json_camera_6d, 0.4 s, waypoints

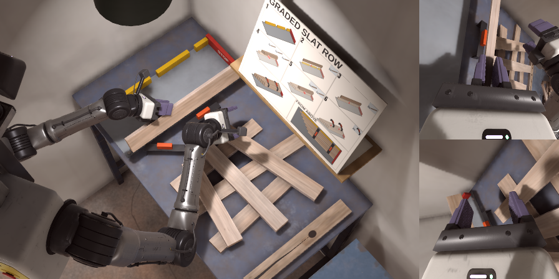R 74 -56 1840, 61 -25 75, 22 96 14, 72. L -137 -101 1864, 82 3 58, 52 39 -76, 17. Camera 1800, -3 -42 -91
{"right": {"position": [0.074, -0.056, 1.840], "rotation": [0.758, -0.082, -0.648, 0.223, 0.965, 0.139], "gripper": 0.072}, "left": {"position": [-0.137, -0.101, 1.864], "rotation": [0.245, -0.921, -0.304, 0.521, 0.390, -0.759], "gripper": 0.017}}

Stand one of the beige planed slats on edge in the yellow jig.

{"right": {"position": [0.140, -0.009, 1.835], "rotation": [0.640, 0.001, -0.768, -0.151, 0.981, -0.124], "gripper": 0.072}, "left": {"position": [-0.156, -0.145, 1.892], "rotation": [0.372, -0.804, -0.464, 0.599, 0.590, -0.541], "gripper": 0.008}}
